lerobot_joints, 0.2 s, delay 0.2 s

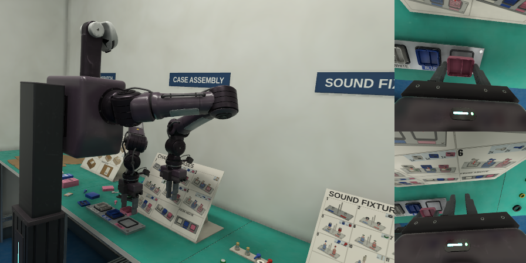R joints 107 52 -127 133 -66 -8 -14, 320 -200 150, 0 0 -100, 1 -100 0, 23. L joints 91 -13 -122 112 -60 -10 -148, 217 -58 73, 0 0 -100, 1 -100 0, 62. Torso joints 786. Base. Camera -439 -958 550, 76 64 -12, 65 -75 8
{"right_j1.pos": 106.6, "right_j2.pos": 52.4, "right_j3.pos": -126.6, "right_j4.pos": 133.3, "right_j5.pos": -66.1, "right_j6.pos": -8.1, "right_j7.pos": -14.4, "right_grip.pos": 21, "left_j1.pos": 91.0, "left_j2.pos": -12.9, "left_j3.pos": -121.6, "left_j4.pos": 111.8, "left_j5.pos": -60.0, "left_j6.pos": -10.4, "left_j7.pos": -147.9, "left_grip.pos": 56, "t1.pos": 786.5, "forward.pos": 0.0, "left.pos": 0.0, "turn_left.pos": 0.0}

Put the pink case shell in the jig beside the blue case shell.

{"right_j1.pos": 106.6, "right_j2.pos": 52.4, "right_j3.pos": -126.6, "right_j4.pos": 133.3, "right_j5.pos": -66.2, "right_j6.pos": -8.0, "right_j7.pos": -14.5, "right_grip.pos": 21, "left_j1.pos": 86.3, "left_j2.pos": -13.5, "left_j3.pos": -124.5, "left_j4.pos": 108.0, "left_j5.pos": -58.4, "left_j6.pos": -13.6, "left_j7.pos": -150.8, "left_grip.pos": 53, "t1.pos": 786.3, "forward.pos": 0.0, "left.pos": 0.0, "turn_left.pos": 0.0}
